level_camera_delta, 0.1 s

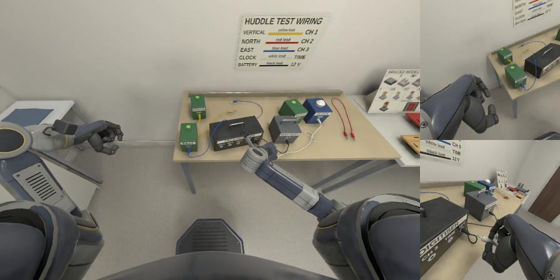R 250 590 359, 4 91 41, 92 -19 34, 1, tips 19 35 106, 20 56 108, 7 45 63, -10 44 55, -22 42 50. L -303 393 263, 34 94 1, 2 0 -100, 9, tips 18 -30 106, 18 -64 108, 6 -43 74, -10 -40 66, -22 -39 60. Base. Camera 701, 0 81 58, 100 0 0

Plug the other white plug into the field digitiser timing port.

R495528505502507497499t501508496i501492495m500500500r500500500l500500500 L500500500500500500500i500500500m500500500r500500500l500500499
